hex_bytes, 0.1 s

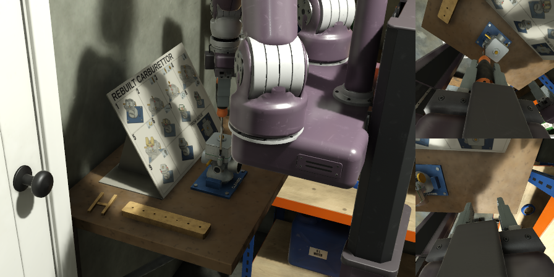R 139 680 1517, 0 100 -1, 18 1 98, 50. L 51 587 1276, -1 100 -1, -7 1 100, 32. Base. Camera 852, 1 48 88, 100 -3 0

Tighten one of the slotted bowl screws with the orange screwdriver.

8008008008008008007877FB8018048057FFAC7C10800800800
